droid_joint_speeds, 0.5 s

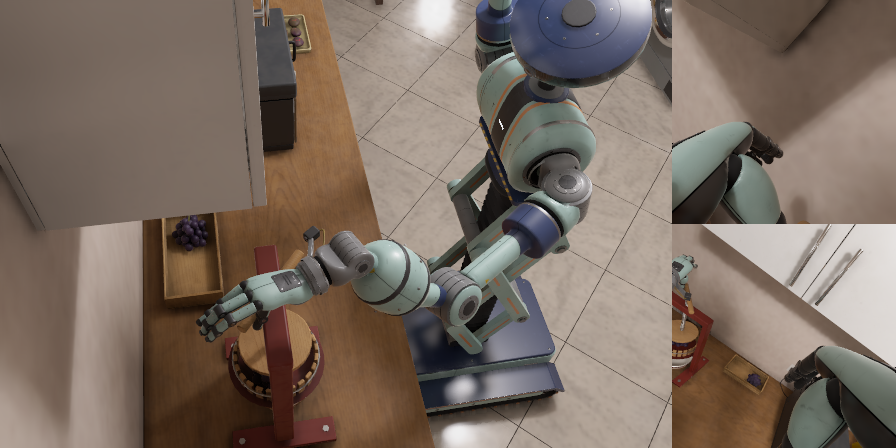R joints 167 2 -94 44 -59 116 -132, 315 -3 734, 0 0 -100, 100 0 0, 96, tips 15 -12 123, 21 106 124, 4 106 125, -13 107 122. L joints 78 33 -15 68 11 -61 14, 771 493 479, 66 27 -71, -66 -25 -71, 96, tips 15 15 122, 21 -106 124, 4 -109 124, -13 -109 120. Torso joints 461. Camera 731 1001 1450, -13 -57 -81, -98 17 4

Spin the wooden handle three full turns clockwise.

[0.00, 0.00, 0.00, 0.00, 0.00, 0.00, 0.00, 0.00, 0.000, 0.000, 0.000, 0.000, 0.000, 0.000, 0.000, 0.000, 0.000, 0.000, 0.000, 0.000, -0.05, -0.26, -0.11, 0.17, -0.31, -0.18, 0.28, 0.00, -0.002, 0.000, -0.001, 0.000, 0.000, 0.000, 0.000, 0.000, 0.000, 0.000, 0.000, 0.000, 0.001]
